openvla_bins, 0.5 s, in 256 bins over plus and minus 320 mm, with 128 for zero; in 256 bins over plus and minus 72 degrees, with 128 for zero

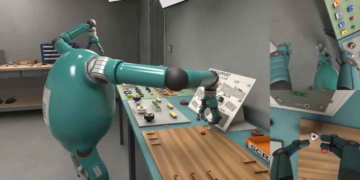R 378 169 1086, 3 97 23, 39 20 -90, 26, tips 0 -22 130, 12 21 131, -12 21 131. L -327 -291 1717, 6 96 28, 94 4 -34, 126, tips 0 75 145, 12 -74 147, -12 -74 147. Base. Camera 469, -2 -97 -24

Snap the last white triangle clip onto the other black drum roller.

128 141 131 127 128 127 51 128 128 128 128 128 128 128 128 128 128 128 128 128 128 128 255 128 128 128 128 128 128 128 128 128 128 128 128
